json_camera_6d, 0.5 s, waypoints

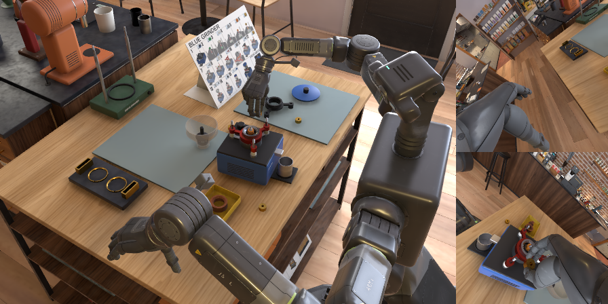R 106 -142 1535, 3 73 68, -49 60 -63, 16, tips 16 33 123, 24 63 125, 6 64 125, -10 43 55, -22 42 50. L -152 203 865, 2 73 68, 90 29 -34, 96, tips 15 12 123, 21 -106 124, 4 -106 125, -13 -107 122, -28 -104 102. Base. Camera 1142, -2 -73 -68
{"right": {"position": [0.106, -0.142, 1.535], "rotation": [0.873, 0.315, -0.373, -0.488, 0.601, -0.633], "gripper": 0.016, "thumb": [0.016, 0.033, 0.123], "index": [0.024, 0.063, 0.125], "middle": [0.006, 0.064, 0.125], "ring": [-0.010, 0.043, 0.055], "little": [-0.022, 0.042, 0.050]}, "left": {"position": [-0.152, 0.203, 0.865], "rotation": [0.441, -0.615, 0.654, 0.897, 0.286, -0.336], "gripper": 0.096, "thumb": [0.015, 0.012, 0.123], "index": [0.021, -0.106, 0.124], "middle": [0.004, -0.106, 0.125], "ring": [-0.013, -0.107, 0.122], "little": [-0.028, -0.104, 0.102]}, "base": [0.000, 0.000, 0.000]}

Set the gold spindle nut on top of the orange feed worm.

{"right": {"position": [0.075, -0.116, 1.484], "rotation": [0.995, -0.086, 0.056, 0.099, 0.674, -0.733], "gripper": 0.001, "thumb": [0.017, 0.046, 0.119], "index": [0.023, 0.057, 0.123], "middle": [0.006, 0.057, 0.122], "ring": [-0.010, 0.043, 0.055], "little": [-0.022, 0.042, 0.050]}, "left": {"position": [-0.153, 0.205, 0.865], "rotation": [0.442, -0.616, 0.652, 0.897, 0.286, -0.337], "gripper": 0.096, "thumb": [0.015, 0.012, 0.123], "index": [0.021, -0.106, 0.124], "middle": [0.004, -0.106, 0.125], "ring": [-0.013, -0.107, 0.122], "little": [-0.028, -0.104, 0.102]}, "base": [0.000, 0.000, 0.000]}
